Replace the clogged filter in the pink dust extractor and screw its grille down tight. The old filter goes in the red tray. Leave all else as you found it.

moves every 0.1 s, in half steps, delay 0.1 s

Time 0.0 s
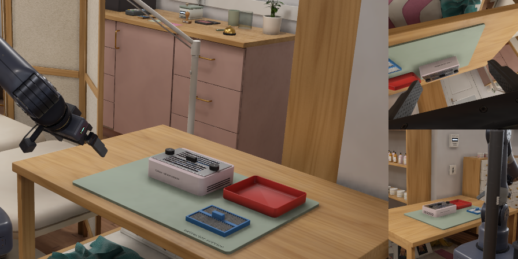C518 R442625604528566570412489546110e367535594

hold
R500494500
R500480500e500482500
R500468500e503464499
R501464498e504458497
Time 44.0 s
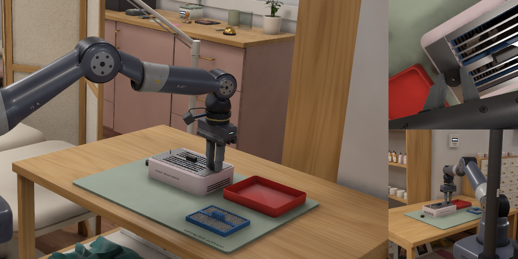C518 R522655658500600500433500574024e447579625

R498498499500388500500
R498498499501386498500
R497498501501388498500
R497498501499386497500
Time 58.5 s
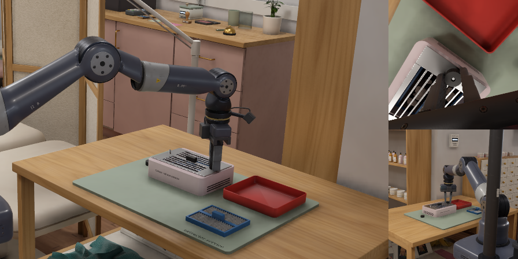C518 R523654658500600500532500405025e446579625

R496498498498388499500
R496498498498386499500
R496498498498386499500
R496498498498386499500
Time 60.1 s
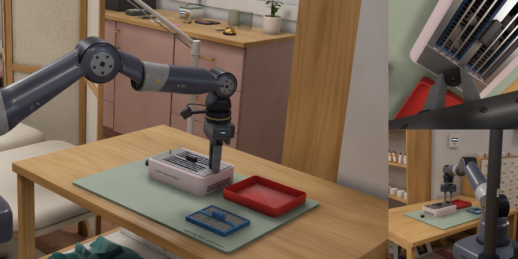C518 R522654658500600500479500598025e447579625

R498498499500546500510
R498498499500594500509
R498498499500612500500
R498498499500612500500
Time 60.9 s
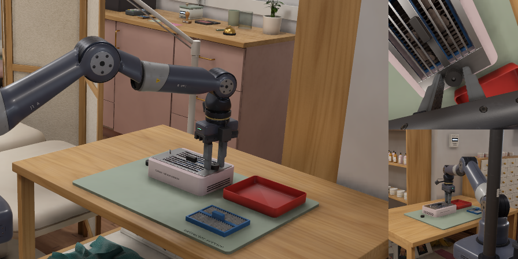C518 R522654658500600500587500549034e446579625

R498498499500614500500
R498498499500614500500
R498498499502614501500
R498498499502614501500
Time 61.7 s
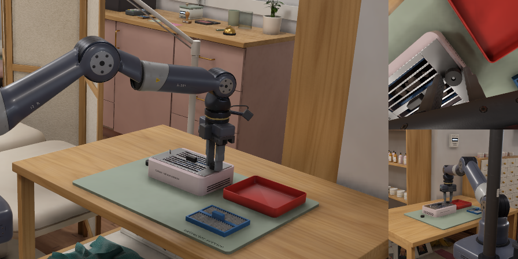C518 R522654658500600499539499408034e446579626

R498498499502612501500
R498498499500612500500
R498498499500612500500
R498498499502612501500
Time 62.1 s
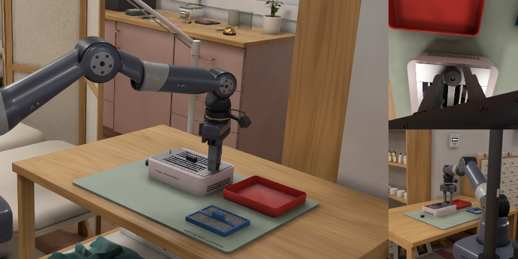C518 R522654658500600499458499409034e446579625

R498498499502614501500
R498498499500612500500
R498500499500612500500
R498498499502612501500
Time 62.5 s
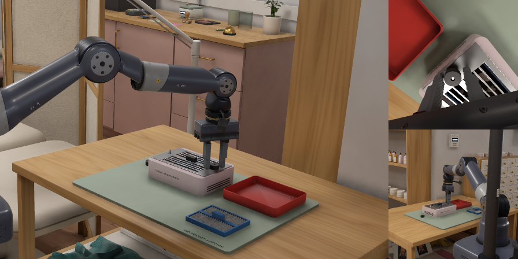C518 R522654658500600499404500471034e446579626

R498498499502612501500
R498498499500606500500
R498498499500566500500
R498498499500524500500
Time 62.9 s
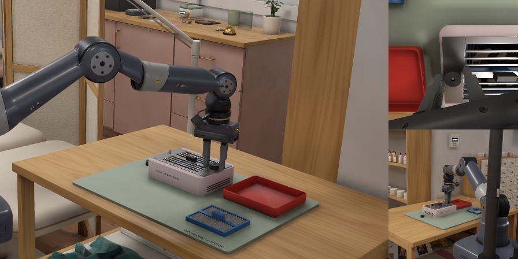C518 R522654658500600500411500546034e446579625

hold
hold
R498498499500500500466
hold
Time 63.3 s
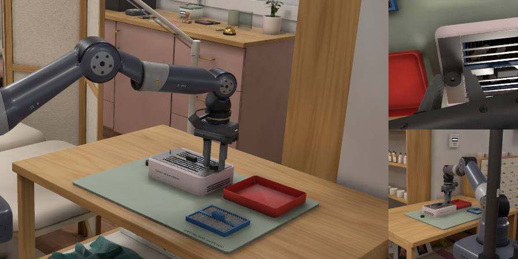C518 R522654658500600500414500550033e446579625

hold
hold
R498498499500492500500
R498498499500452500500
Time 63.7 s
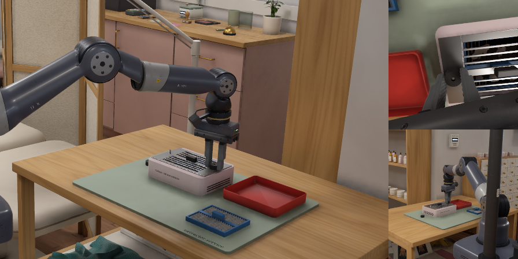C518 R522654658500600500413500550025e447579625

R498498499500412500500
R498498499500392500500
R498498499500386500500
R498498499501386498500
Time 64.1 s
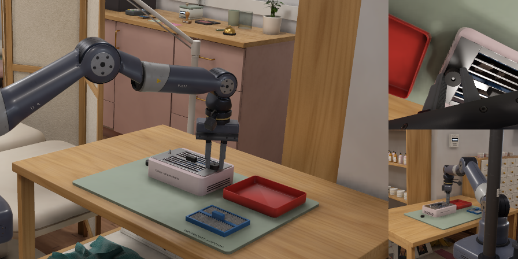C518 R522654658500600500401500488025e447579625

R498498499501388498500
R496498498500388500500
R496498498499388497500
R496498498499388497500
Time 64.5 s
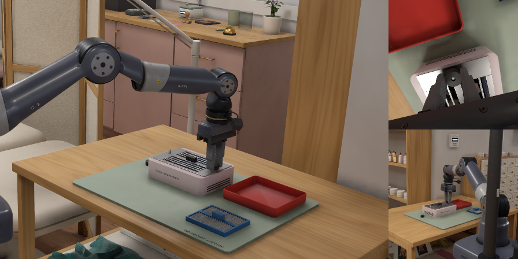C518 R522654658500600500443499418025e447580625

R496498498500388500500
R496498498500388500500
R496498498500386500500
R496496498500388500500
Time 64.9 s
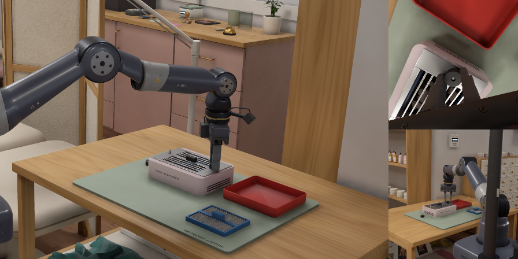C518 R522654658500600500522500402025e446579625

R496496498500388500500
R496496498498386499500
R496496498498386499500
R496496498500388500500
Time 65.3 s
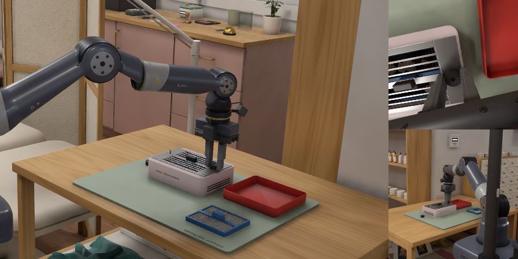C518 R522654658500600500587500451024e446579625

R496496498498388499500
R496496498499386497500
R496496498501386498500
R498496499501386498500
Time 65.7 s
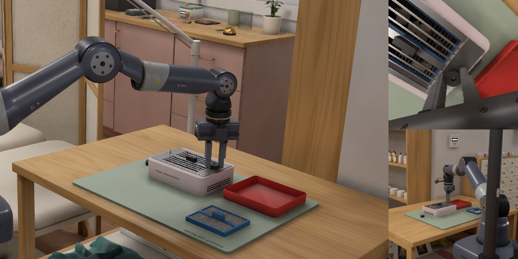C518 R522654658500600500595500533024e446579625

R498496499499388497500
R498496499499386497500
R498496499501388498500
R498496499501388498500
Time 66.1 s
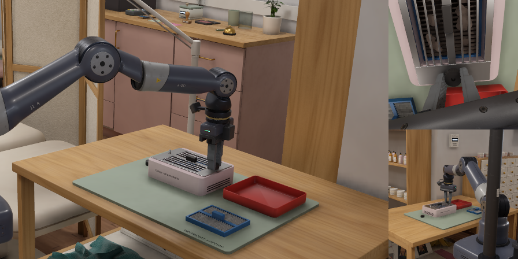C518 R522654658500600500539500592024e446579625

R498496499501396498500
R498496499501434498500
R498496499500474500500
hold
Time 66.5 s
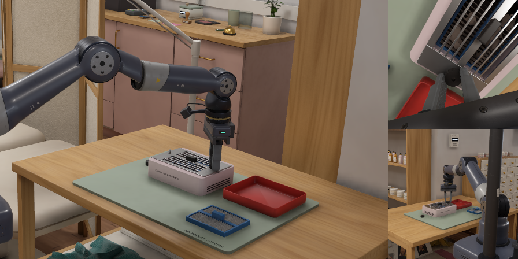C518 R522654658500600500480500598024e446579625

hold
R498496499500548500510
R498496499500594500500
R498496499502610501500
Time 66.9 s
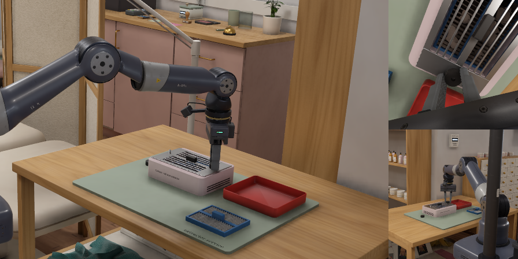C518 R522654658500600500503500600030e446579625

R498500499502612501500
R498500499500614500500
R498498499500612500500
R498498499500612500500
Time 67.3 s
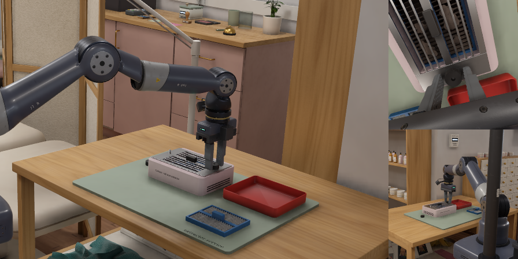C518 R522654658500600500576500565034e446579625

R499498497500614500500
R498500499502612501500
R498500499502612501500
R498498499499614502500
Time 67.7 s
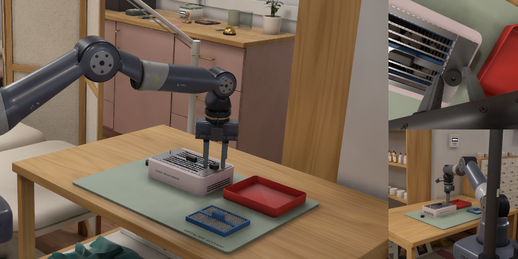C518 R522654658500600500599500488034e446579625

R498498499499614502500
R498500499502612501500
R497500496502612501500
R498498499500612500500
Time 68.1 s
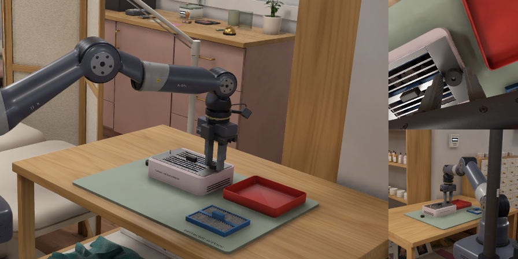C518 R522654658500600500557500418034e447579626

R498498499500614500500
R498500499500614500500
R499500497500606500500
R498498499500566500500
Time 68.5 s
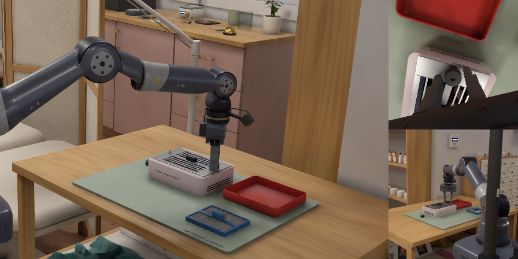C518 R522654658500600499478499403034e447579625

hold
hold
hold
R498498499500500500465
hold
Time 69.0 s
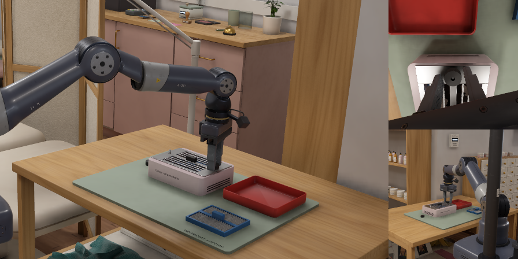C518 R522654658500600499459499409034e447579626

hold
hold
hold
hold
R498500499500474500500
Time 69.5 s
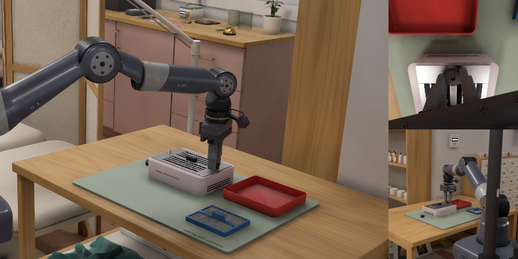C518 R522654658500600499459499409023e447579626

R498498499500430500500
R498498499500400500500
R498498499500388500500
R498498499500386500500
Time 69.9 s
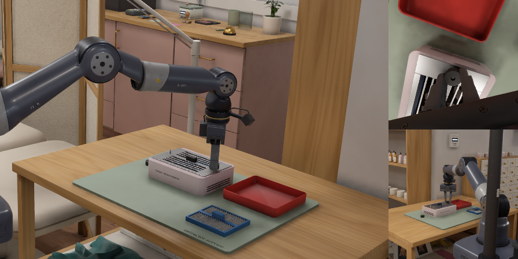C518 R522654658500600499501499400023e447579626

R498498499500388500500
R498498499500388500500
R498498499500388500500
R498498499500386500500
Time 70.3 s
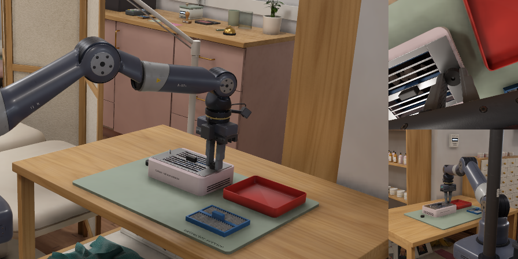C518 R522654658500600499575500434023e447579626

R498496499500386500500
R498496499500388500500
R498496499500388500500
R497496501500386500500
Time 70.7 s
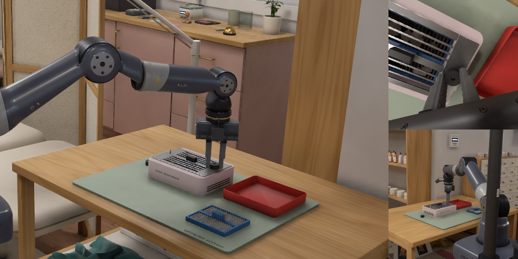C518 R522654658500600499599500512023e447579626

R497496501500388500500
R497496501500388500500
R496496500500388500500
R496496498500386500500
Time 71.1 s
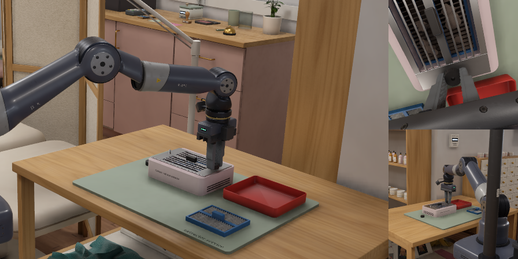C518 R523654658500600499558500582023e447579625

R496496498500388500500
R498496499500414500500
R498498499500456500500
hold
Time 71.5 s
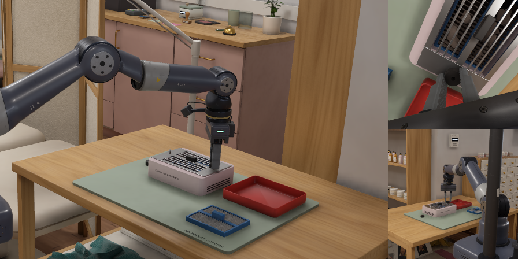C518 R522653658500600500485500599023e447579625

hold
R496488498
R496478498
R496464498500504500500
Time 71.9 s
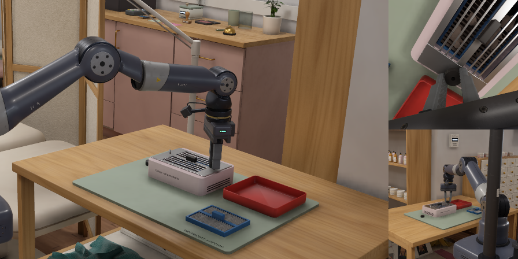C518 R522653658500600500479500598023e446579625

R497454494500512500500
R491456484500534500500
R484470471500558500500
R477484460500578500500
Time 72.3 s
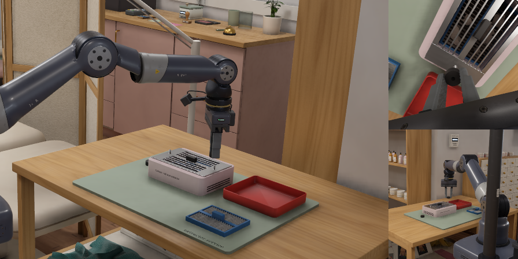C518 R521645657500600500492500600023e445575624

R472496448500592500500
R469504444500598500500
R468512441500602500500
R467520443500600500500
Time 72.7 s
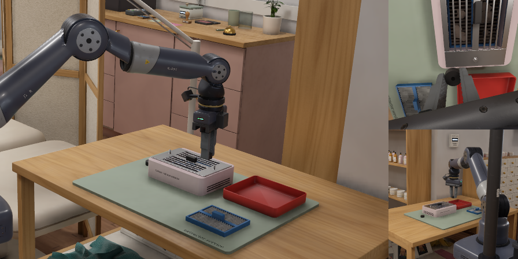C518 R516644647500600500553500585023e440564618

R470528447502596501500
R471544452502588501500
R476558457499578502500
R480568466499562502500
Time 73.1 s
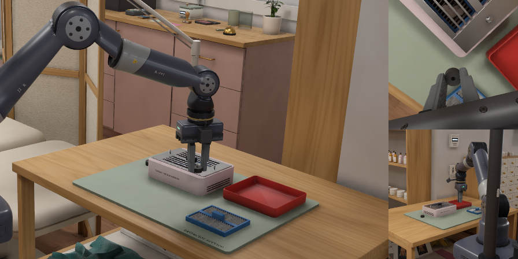C518 R510650636500600500596500529023e436558613

R485570473500548500500
R489558483500532500500
R494542490500516500500
R496526495500506500500
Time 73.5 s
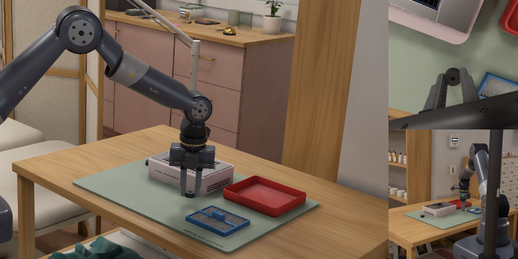C518 R506665630500600500600500492023e439560611

R498514499
hold
hold
hold
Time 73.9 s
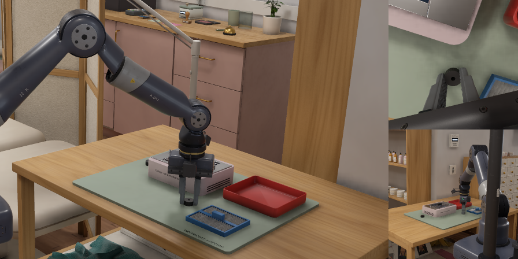C518 R506669630500600500599500489023e440562612

R498500499
R498504499
R498498499
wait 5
R498498499500500500526
hold
hold
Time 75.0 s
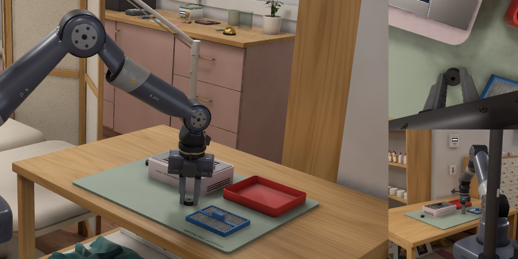C518 R506669630500600500599500489025e440562612

hold
hold
hold
hold
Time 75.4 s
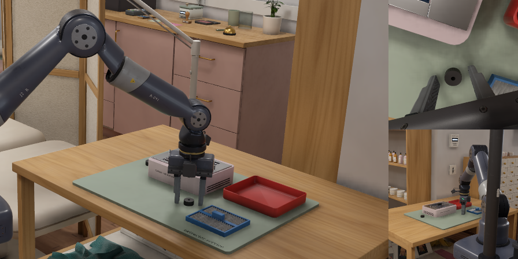C518 R506669630500600500599500489049e440562612

R498492499
R498484499
R500462504504502497500
R500442512508506498500
R497424526517514498500
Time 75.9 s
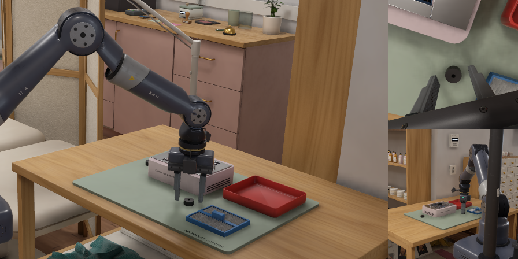C518 R506665630500600501599500489049e439560611

R496414545527522497500
R495420563534528492500
R494434577538532489500
R494454590536538488500
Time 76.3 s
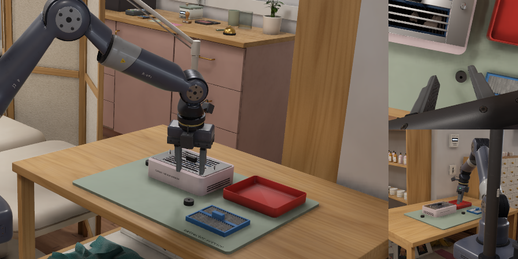C518 R506648639505598518597499474049e431552609

R493468599535542487500
R493484596528542486500
R494498586517540489500
R494508561510528494500
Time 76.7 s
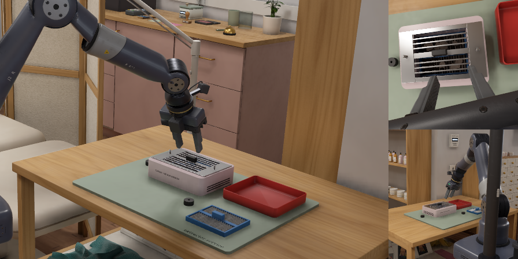C518 R505641660524590537585500447049e423546612

R496512532504514497500
R499508511501506498500
hold
hold
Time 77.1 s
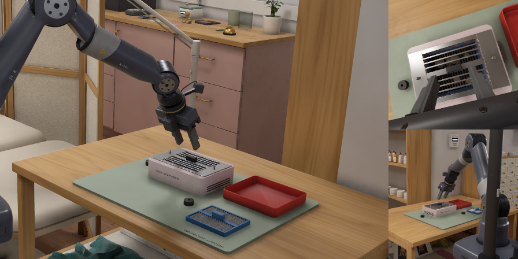C518 R504643669532588537576500435049e422547617

hold
hold
hold
R499500497
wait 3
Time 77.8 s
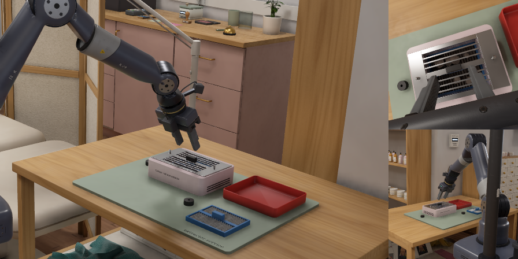C518 R504644669532587537576500435049e422547617

R503504504
R507512508
R511524513
R512534516
R509534512
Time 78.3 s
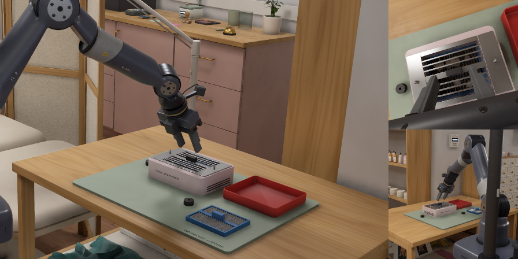C518 R506646670532588537576500435049e424549618

R506528506500502500500
R502520501
R498514499
hold
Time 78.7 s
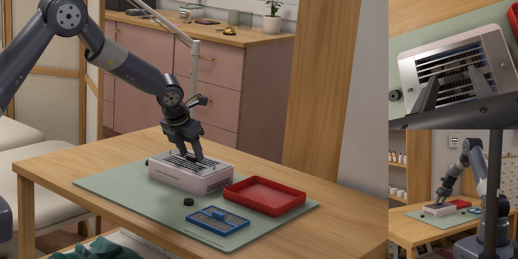C518 R508653673532588536576500435049e428553621

hold
hold
R498498499500500500460
R498498499500500500460
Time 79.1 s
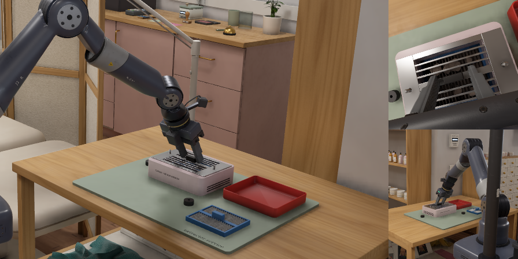C518 R507654672532588536576500435048e428553621

R498498499500500500460
R499498497500500500466
hold
hold
R498494499
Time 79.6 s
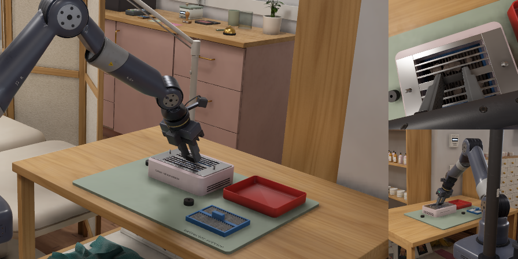C518 R507654672532588536576500435031e428553621

R498488499
R497476496
R491462491
R474458477
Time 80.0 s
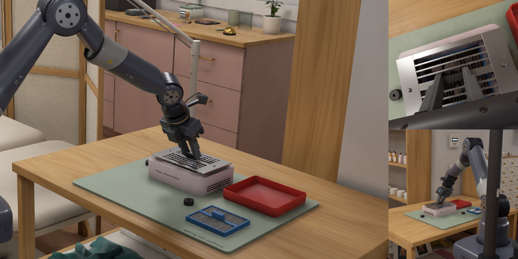C518 R507651672532588536576500435031e427552620

R449466456
R429480438
R415498426
R413516422
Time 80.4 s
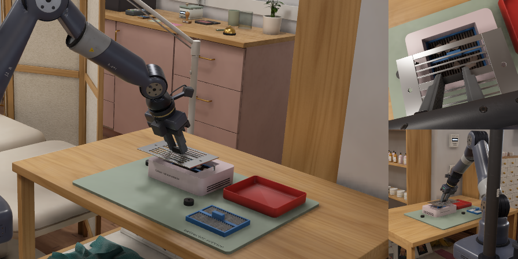C518 R495645662532587536576500435031e418543614

R417532427
R431546439
R448558453
R467558468
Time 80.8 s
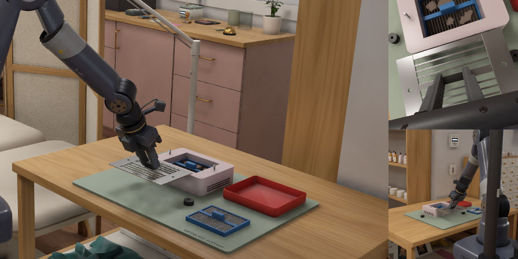C518 R479653648532587537576500435031e410537607

R483548481
R491538491
R495532497
R498526499
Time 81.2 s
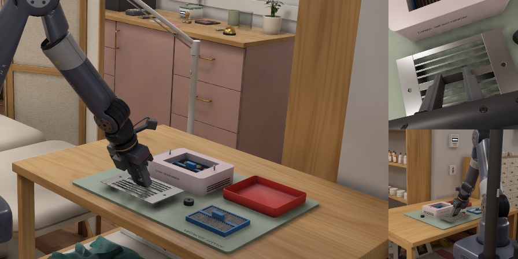C518 R476664645531587537576500435031e415540608

R498516499500502500500
R498508499
R498502499500500500500
hold
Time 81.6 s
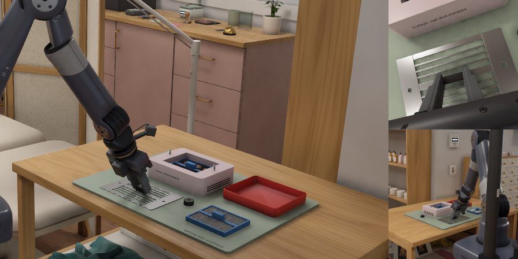C518 R475667645532587537575500434031e419542610

hold
R500500500500500500518
hold
hold
hold
